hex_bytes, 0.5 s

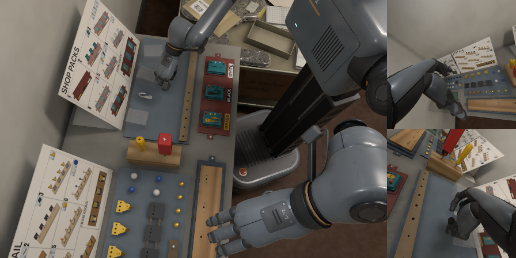R -38 1024 586, 0 100 1, -54 1 -84, 6, tips 17 31 107, 25 62 109, 6 44 75, -13 40 66. L 120 540 43, 0 100 0, 94 0 34, 96, tips 17 13 122, 29 -106 123, 6 -107 125, -18 -107 121. Base. Camera 1097, 5 93 36, 100 -6 0

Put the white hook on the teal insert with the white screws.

408AC28537E280E7FDF05800800800800800800800800800800800800800800800800800800000800800800800800800800800800800800800800800800
